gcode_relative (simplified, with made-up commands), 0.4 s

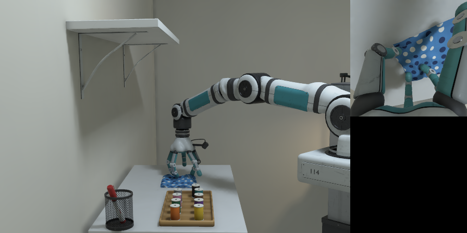R 27 -732 972, 4 4 -100, 89 -46 1, 61, tips 0 -38 146, 112 -37 129, 23 31 146, -23 32 146, -111 -36 130. Camera 1167 538 1410, -65 -75 -12, -75 66 -2

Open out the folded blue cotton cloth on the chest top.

G91 G1 X0.2 Y-0.5 Z-3.2 A0.0 B0.0 C0.0 S62.2
M100 (thumb) 0.0 -3.3 0.6
M100 (index) 2.4 -0.5 -1.4
M100 (middle) 0.9 2.0 1.0
M100 (ring) -1.1 1.5 1.0
M100 (little) -3.5 -1.2 -2.3
